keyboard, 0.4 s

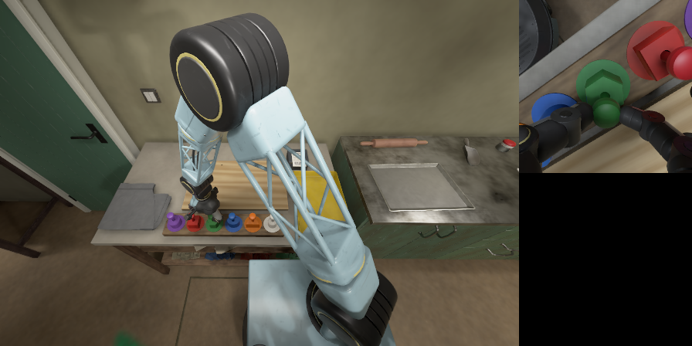R -219 803 398, -3 100 3, -79 -4 61, 24, tips 0 -24 174, 30 94 176, 0 23 176, -30 95 176. Base. Camera 926, 0 78 62, 100 0 0

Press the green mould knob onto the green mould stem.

> a1 r13 w1 z2 thumb 0 -21 7 middle 0 32 13
